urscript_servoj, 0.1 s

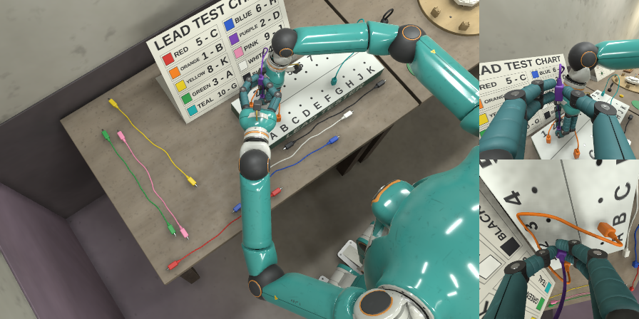R joints 89 42 -70 64 93 -73 -109, 614 -113 83, 6 24 -97, -85 53 8, 1, tips 0 -11 145, 12 3 144, -12 12 147. L joints 54 22 -20 104 52 -46 82, 588 -54 281, 56 -81 -14, -82 -57 0, 9, tips 0 13 144, 12 -13 147, -12 -13 146. Torso joints 455. Base. Camera 266 413 1351, 21 -24 -95, -77 -63 0
servoj([1.5568, 0.7326, -1.2239, 1.1184, 1.6276, -1.2752, -1.9001]) # right
rq_move(254) # right
set_thumb([0.000, -0.011, 0.145]) # right
set_index([0.012, 0.003, 0.144]) # right
set_middle([-0.012, 0.012, 0.147]) # right
servoj([0.9421, 0.3880, -0.3443, 1.8211, 0.9127, -0.8026, 1.4228]) # left
rq_move(237) # left
set_thumb([0.000, 0.013, 0.144]) # left
set_index([0.012, -0.013, 0.147]) # left
set_middle([-0.012, -0.013, 0.146]) # left
set_torso([0.455])
set_base([0.000, 0.000, 0.0000])

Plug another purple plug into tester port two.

servoj([1.5533, 0.7316, -1.2250, 1.1183, 1.6251, -1.2726, -1.8994]) # right
rq_move(255) # right
set_thumb([0.000, 0.004, 0.137]) # right
set_index([0.012, -0.003, 0.141]) # right
set_middle([-0.012, -0.004, 0.140]) # right
servoj([0.9427, 0.3887, -0.3441, 1.8196, 0.9149, -0.8021, 1.4214]) # left
rq_move(255) # left
set_thumb([0.000, 0.004, 0.140]) # left
set_index([0.012, -0.003, 0.143]) # left
set_middle([-0.012, -0.007, 0.144]) # left
set_base([0.000, 0.000, -0.0001])
